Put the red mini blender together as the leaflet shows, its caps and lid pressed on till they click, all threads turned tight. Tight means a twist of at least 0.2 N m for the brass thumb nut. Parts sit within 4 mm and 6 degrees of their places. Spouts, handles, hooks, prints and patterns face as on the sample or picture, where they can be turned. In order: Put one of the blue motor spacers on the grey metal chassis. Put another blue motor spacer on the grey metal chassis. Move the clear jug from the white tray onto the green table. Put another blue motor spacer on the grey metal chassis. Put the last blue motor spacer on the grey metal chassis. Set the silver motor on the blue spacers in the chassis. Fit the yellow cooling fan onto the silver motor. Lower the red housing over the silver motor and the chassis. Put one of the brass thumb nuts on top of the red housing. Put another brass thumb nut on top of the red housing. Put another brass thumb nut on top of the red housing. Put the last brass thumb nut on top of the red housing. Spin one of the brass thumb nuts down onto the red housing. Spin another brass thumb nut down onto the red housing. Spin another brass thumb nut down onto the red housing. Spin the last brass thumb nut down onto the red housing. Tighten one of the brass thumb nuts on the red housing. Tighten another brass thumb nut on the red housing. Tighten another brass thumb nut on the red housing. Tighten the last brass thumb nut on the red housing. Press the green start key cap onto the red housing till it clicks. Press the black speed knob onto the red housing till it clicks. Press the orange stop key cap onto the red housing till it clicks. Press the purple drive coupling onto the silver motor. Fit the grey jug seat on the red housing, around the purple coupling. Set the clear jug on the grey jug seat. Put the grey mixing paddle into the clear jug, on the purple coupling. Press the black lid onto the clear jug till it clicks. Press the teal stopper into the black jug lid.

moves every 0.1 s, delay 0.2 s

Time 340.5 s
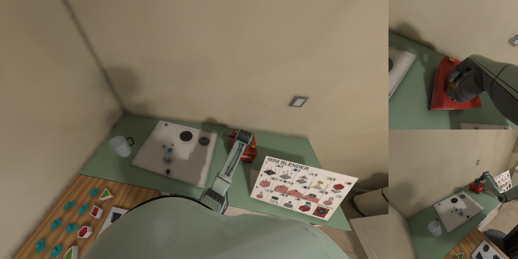C549 R575689378499600501557500582015t520539648i532573649m508574649r486552567e519658281 E471549

hold
R500499500500509500500
R500499500500523501500
R499499501499532500500
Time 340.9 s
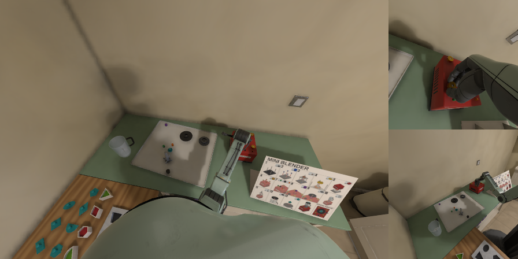C549 R575689378500600501558499581015t520540648i532573649m508574649r486552567e518658281 E471549

R499499501499534500500
R499499501500531500500
R500499500500519500500
R500499500t501531487
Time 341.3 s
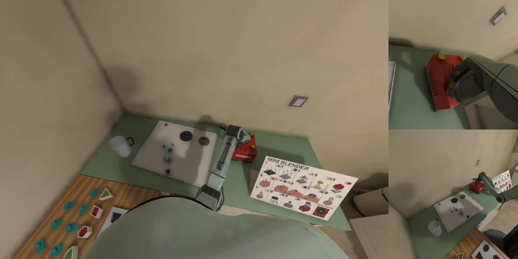C549 R575689378500600500586500550015t520540648i532573649m508574649r486552567e515657285 E471549

hold
R500499500500500500500
hold
hold
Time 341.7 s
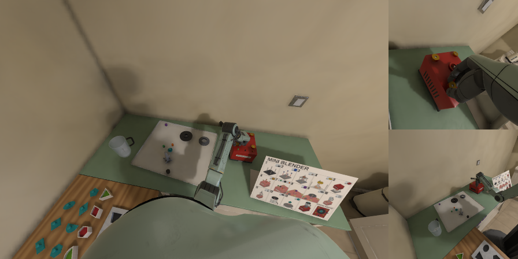C549 R575689379500600501594500535015t520540648i532573649m508574649r486552567e515655288 E471549

R500499500500516500500
R500499501500533500500
R500499501499539500500
R500499501499536500500
R500499500500522500500
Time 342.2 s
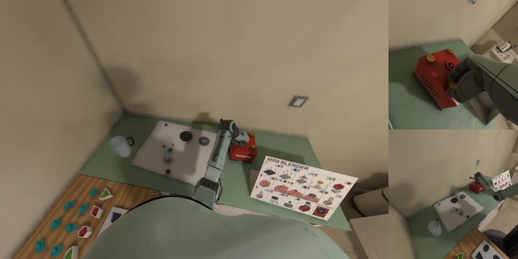C549 R575689379500600501600500504015t520540648i532573649m508574649r486552568e515650297 E471549

hold
hold
Rt501525491i497488496m500487495
R500499500500503501500
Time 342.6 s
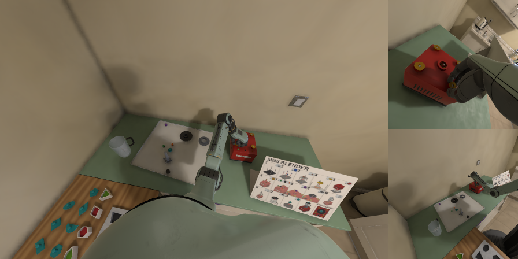C549 R575689379500600501597500477015t519540648i532573649m508574650r486552567e515647301 E471549

R500499500500514501500t501526490
R500499500500524500500
R500499500499529500500
R500499500499529500500t502529488i497486494m499485493
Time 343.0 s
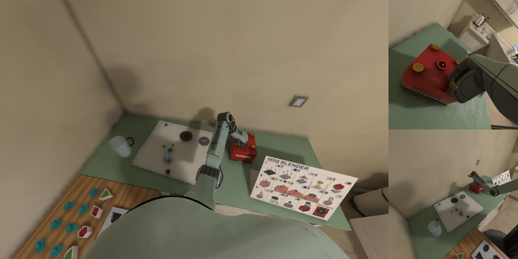C549 R575689379500600501595500468016t519539648i531574650m508574650r486552567e516644304 E471549

R500499500500518500500t502531487i497485494
Rm499484493
Rt503530488
R499499499500500501500
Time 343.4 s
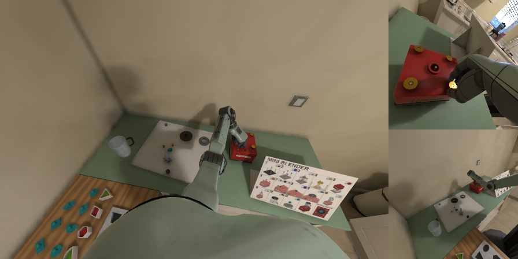C549 R575689379501600500576499435015t519540648i531573649m507574650r486552568e520633314 E471549

hold
hold
Rt502523491i498489496m500488495
Rt500508498i499496499m500496499
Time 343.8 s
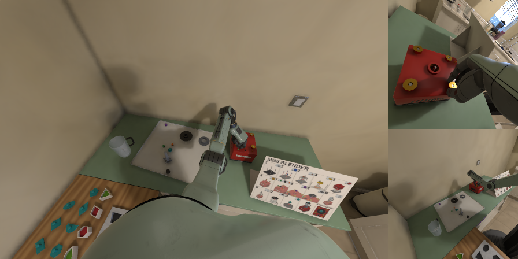C549 R575689379500600500576500435015t520539648i532573649m507574650r486552568e520633315 E471549

Rt500499500i500501500m500501500
hold
Rt499500500
Rt499500500i499500500m500501500
Rt500498500i500502500m500503500
Rt500494500i499505500m500505500r500498503
Ri499506500m501505500r500497507
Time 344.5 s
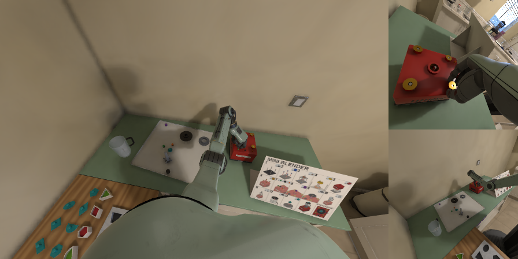C549 R575689379500600500576500435020t519537648i532576650m507576650r486552568e520633315 E471549

Ri499505500m501502500r500497508
R500498500i500501500r500499507
R500494500i500499500r500499505
R500490500500498500500
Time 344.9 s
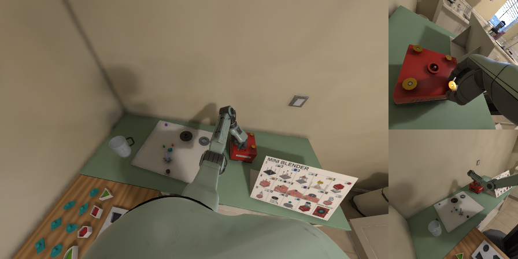C549 R575689379500600500576500435031t519532648i531582650m508581650r486549575e520633315 E471549

R500492500500486500500r500500502
R500497499500474500500
R499500498500468499500
R499500499501466499500
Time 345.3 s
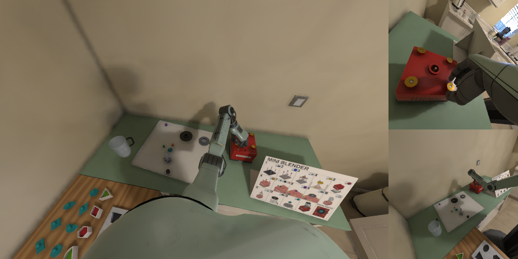C549 R575685379499600500585501447030t519531648i531581650m508581650r486548579e519636312 E471549

R500501499501466500500
R500501499500466500500
R500500499500466500500
R500500499500466500500
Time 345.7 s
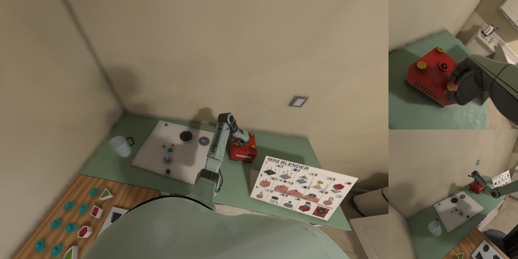C549 R575686379499600500600501495030t519531648i531581650m508581650r486549579e516648299 E471549

R500500498501466500500
R500501499501466500500
R501501499501466500500
R501500499500466500500
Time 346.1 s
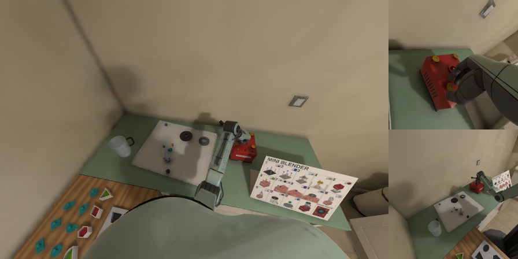C549 R575685378500600500589500546030t519531648i531581650m508581650r486549579e515655288 E471549

R501500499500466500500
R501500500501466501500
R501501500501466501500
R501500499500466500500
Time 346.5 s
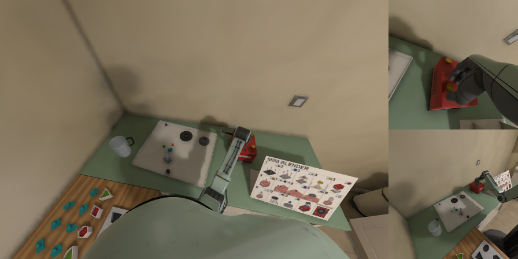C549 R575685378501600500554500584030t519531648i531581650m508581650r486549579e519657282 E471549

R501500499500466500500
R501500500500466501500
R501500500500466501500
R501500500499466501500
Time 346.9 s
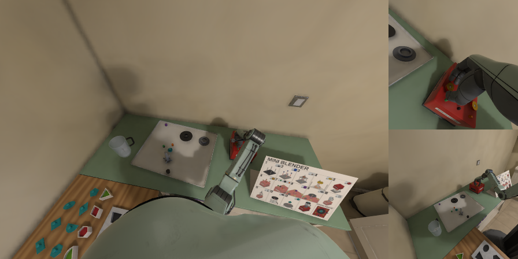C549 R575685378501600501505499600030t519531648i531581650m508581650r486549579e526655282 E471549

R501500500499466501500
R501500500500466501500
R501500500500466501500
R500499501500466500500
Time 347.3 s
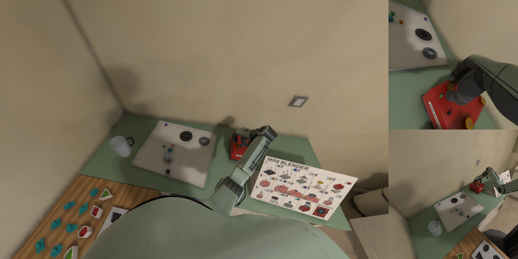C549 R575686378500600500454500589030t519531648i531581650m508581650r486549579e537647289 E471549

R500499501500469500500
R500500501499472500500
R500502500499478500500
R500506500500489500500
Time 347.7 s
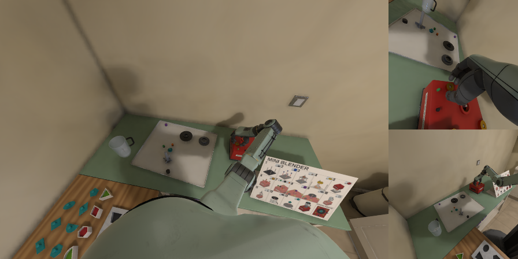C549 R576686378500600501418499557030t519531648i531581650m508581650r486549579e546633299 E471549

R500509499
R500505499
hold
hold
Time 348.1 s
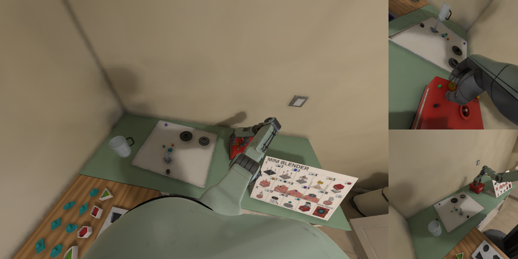C549 R576688378499600500410499543030t519531648i531581650m508581650r486549579e550625305 E471549

Rt500502500i500498500m500497500
Rt500505500i500495500m500494500
R500500500t500508500i500492500m500491500
Rt500510501i500490501m500495500
Rt501503499i499500499m500498498
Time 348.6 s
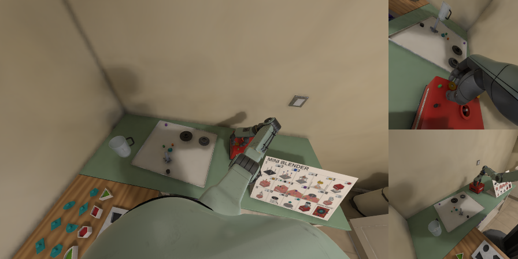C549 R576688378500600500410500544026t519533648i531579650m508578650r486549579e550625305 E471549

Rt502514494i498496497m500493495r500500497
Rt503526489i498490495m499486493
Rt502519493i499492497m500489495r500500496
Rt502519494i499490497m500488496r500500497
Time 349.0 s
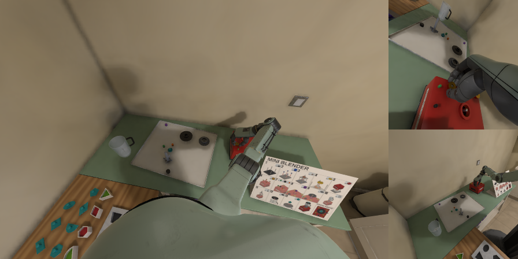C549 R576689379500600500410500544018t519538648i530575649m508576650r486549579e550625305 E471549

Rr500500497
R499499500500504500500r500500497
R500499500500514500500r500501497
R500500499500522500500
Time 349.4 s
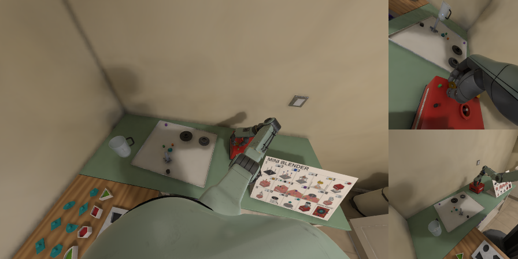C549 R576689378500600500410500544016t520539647i531574649m508574649r486549574e550625305 E471549

R500500499500526500500m499490496r500501497
R499500499500530500500t502523492i498489497m499488495r500501497
R499500499500533500500t502526490i497487496m499486494r500501497
R499500500500536500500t503529488i497486495m500485493r500501498
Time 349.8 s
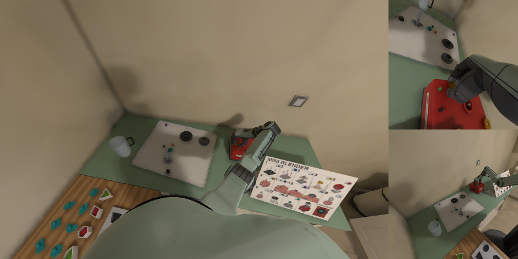C549 R576689378500600500427500568016t520539647i531574649m508574649r486550571e545636298 E471549

R499500500500535500500r500501499
R499500500501522499500
hold
hold
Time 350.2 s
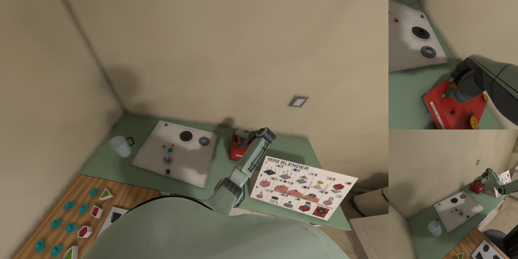C549 R576689378499600500471500596015t519540647i531574649m508574649r486551568e535649287 E471549

R500500500499515500500t503526490i498488495m499487494r500501499
R499500500499531500500t502519494i498491497m499490496
R499500500500536500500t502523492i498489497m499489496
R499500500500534500500t503526490i498487496m500487495
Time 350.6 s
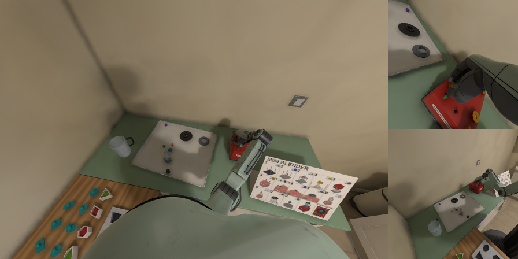C549 R575689378500600500486500599015t519540647i531574649m508573649r486552567e531652285 E471549

R499500500500525500500t504529488i498485495m500485494
R500500501500511500500m500485493
hold
Rt504526490i497488495m500487494
